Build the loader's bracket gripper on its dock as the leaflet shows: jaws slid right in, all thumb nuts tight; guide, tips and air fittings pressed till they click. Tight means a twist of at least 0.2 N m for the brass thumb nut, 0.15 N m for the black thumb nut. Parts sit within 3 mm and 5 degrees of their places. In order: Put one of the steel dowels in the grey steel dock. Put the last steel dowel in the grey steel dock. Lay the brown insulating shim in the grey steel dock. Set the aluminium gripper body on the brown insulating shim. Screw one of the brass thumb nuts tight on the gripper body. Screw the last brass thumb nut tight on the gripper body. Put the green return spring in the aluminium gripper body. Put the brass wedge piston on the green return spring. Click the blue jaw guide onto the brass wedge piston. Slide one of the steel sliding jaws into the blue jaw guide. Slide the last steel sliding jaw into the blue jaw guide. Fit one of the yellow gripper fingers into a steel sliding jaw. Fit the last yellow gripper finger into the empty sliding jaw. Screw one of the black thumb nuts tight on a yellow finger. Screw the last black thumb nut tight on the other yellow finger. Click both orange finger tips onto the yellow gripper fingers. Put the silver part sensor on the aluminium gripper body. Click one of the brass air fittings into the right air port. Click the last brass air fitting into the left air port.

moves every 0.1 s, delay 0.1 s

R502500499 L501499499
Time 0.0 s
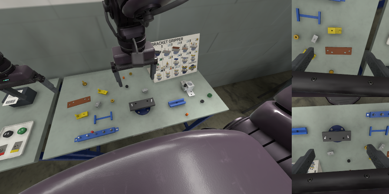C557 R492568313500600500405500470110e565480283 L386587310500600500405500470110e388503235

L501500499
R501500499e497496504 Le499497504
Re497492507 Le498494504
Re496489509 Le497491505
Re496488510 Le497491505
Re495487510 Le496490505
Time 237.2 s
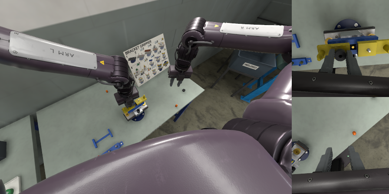C557 R543613345500600499600500496033e603529305 L477626317500600500597500526023e428508281

L500500498500554500500
L500500498500554499500e508494498
L500499498500554499500e505497499
L500499498500554500500e502500501
L500499498500554500500e501502502
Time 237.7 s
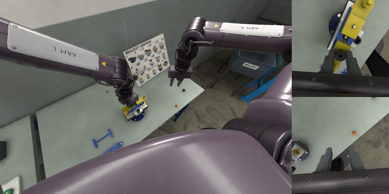C557 R543613345500600499600500496033e603529305 L477626317500600500571500429023e433505279

L500499498500554499500e501501501
L500499498500554499500e501501501
L500499498500555500500e501502502
L500499498500555500500e503501501
L500499498500554500500e502501501
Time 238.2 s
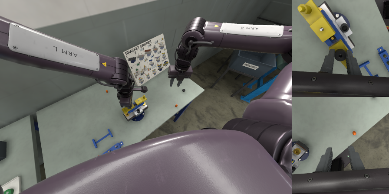C557 R543613345500600499600500496033e603529305 L477626317500600500474500403023e434504279

L500499498500554500500
L500499498500551500500
L500499498500532500500
hold
hold
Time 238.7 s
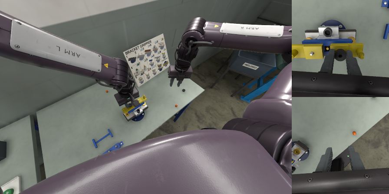C557 R543613345500600499600500496033e603529305 L477626317499600500413500451023e437502278

hold
L500499498499500499510
L500499498500500499507
hold
hold
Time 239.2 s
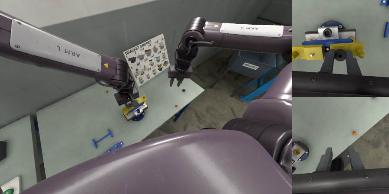C557 R543613345500600499600500496033e603529305 L477626317500600500412500452032e437502278

L499499499500487500500
L499500500499465500500
L498500500499450500500
L499500499500446500500
L499499498501446500500
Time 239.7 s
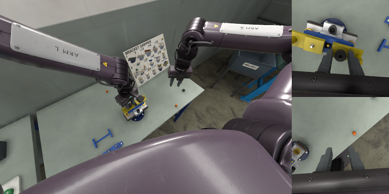C557 R543613345500600499600500496033e603529306 L477626317500600499452499412030e431507280

L499499498500446500500
L500499498500446500500
L500500499500446500500
L499500499500446500500e491515505
L499500499500446500500
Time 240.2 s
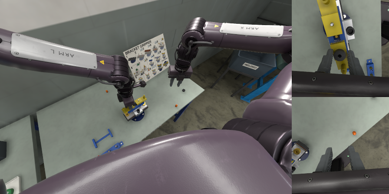C557 R543613345500600499600500496033e603529306 L477626317501600500551499414030e423515283

L499499499500445500500
L499499499500445500500
L500499499500446500500e493514503
L500500498500446500500
L500500498500446500500
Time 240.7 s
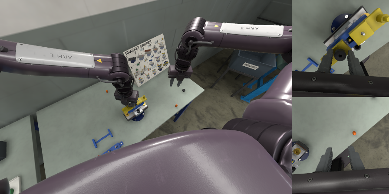C557 R543613345500600499600500496033e603529305 L477625317501600500600499502030e418523285

L499500499500446500500e495513503
L499500499500446500500
L500499498500446500500
L499499498500446500500e500505501
L499499499500446500500e502500501
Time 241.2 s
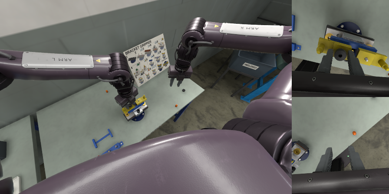C557 R543613345500600499600500496033e603529305 L477626317501600500549499587030e415529285

L500499499500446500500e503498501
L499500498500445500500e502500501
L499500498500446500500e501502501
L499499499500446500500e501501501
L499499499500445500500e502500501
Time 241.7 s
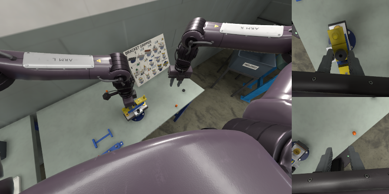C557 R543613345500600499600500496033e603529305 L477626317500600501449499586030e415529286

L500499498500446499500e502499500
L500500498500459499470
L499499499500480500500
hold
hold
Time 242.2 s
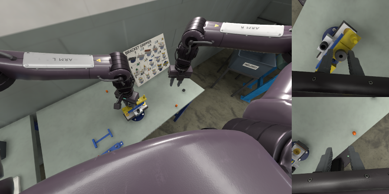C557 R543613345500600499600500496033e603529305 L477625317500600500406500533025e415529286

hold
hold
L500500498500512500500
L500500498500535500500e504489499
L500500498500550500500
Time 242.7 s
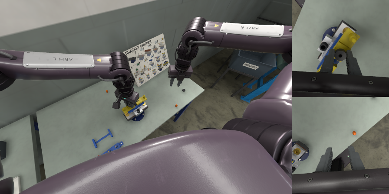C557 R543613345500600499600500496033e603529305 L477626317500600500417500556024e416527285

L500500498500554500500
L500500498500554500500e507487498
L500500498501554500500
L500500498501554500500
L500500498500554500500e510486498
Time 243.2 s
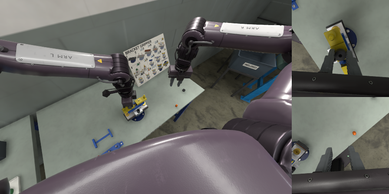C557 R543613345500600499600500496033e603529305 L477625317500600501506499600024e420520284

L500500499500555500500
L500500498501555500500
L500500498501554500500e511486496
L500500499500554500500
L500500499500554500500
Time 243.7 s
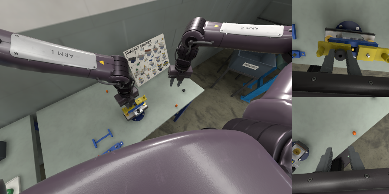C557 R543613345500600499600500496033e603529305 L477626317500600500589500545024e426511282

L500499498500554499500e513486496
L500499498500555499500
L500499498501555500500
L500499498501554500500e509494498
L500499498500554499500e503500500
